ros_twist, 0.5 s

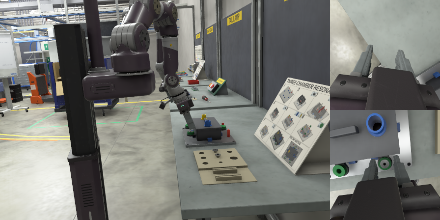R 321 31 81, 33 -8 -94, -20 -98 1, 36. L 348 399 135, 34 25 -91, 58 -81 0, 50. Base. Camera -23 -1097 410, 19 96 -21, 98 -21 -7

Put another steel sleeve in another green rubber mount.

right_twist: {linear: {x: 0.017, y: -0.208, z: 0.026}, angular: {x: 0.01, y: 0.01, z: 0.21}}
right_gripper: {position: 0.036}
left_twist: {linear: {x: 0.000, y: -0.001, z: 0.000}, angular: {x: 0.00, y: 0.00, z: 0.00}}
left_gripper: {position: 0.050}
cmd_vel: {linear: {x: 0.000, y: 0.000}, angular: {z: 0.000}}
